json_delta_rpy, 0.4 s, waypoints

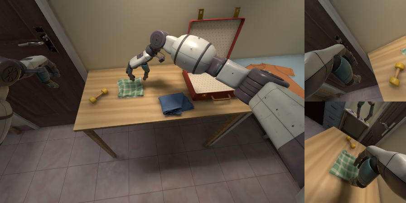R 776 15 72, 0 4 -100, 6 100 4, 46, tips 22 25 153, 30 91 154, 6 91 154. L 686 405 185, 20 4 -98, -96 -18 -21, 41, tips 22 -27 153, 29 -88 155, 6 -88 155. Base. Head -6 54. Camera 210 -8 599, 59 -6 -81, -10 -99 0

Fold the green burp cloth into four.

{"right": {"position": {"x": -5.0, "y": -10.8, "z": 0.6}, "rotation": {"roll": -0.4, "pitch": 0.4, "yaw": 2.0}, "grip": 0.38, "thumb": {"thumb_x": -0.1, "thumb_y": -0.1, "thumb_z": 0.0}, "index": {"index_x": -0.1, "index_y": -0.5, "index_z": -0.2}, "middle": {"middle_x": 0.0, "middle_y": 0.6, "middle_z": 0.1}}, "left": {"position": {"x": 0.5, "y": -0.2, "z": 0.4}, "thumb": {"thumb_x": 0.0, "thumb_y": -0.1, "thumb_z": 0.0}, "index": {"index_x": 0.3, "index_y": -0.6, "index_z": -0.2}, "middle": {"middle_x": 0.0, "middle_y": -0.1, "middle_z": 0.0}}, "base": {"forward": 0.0, "left": -0.2, "turn_left": 0.0}}
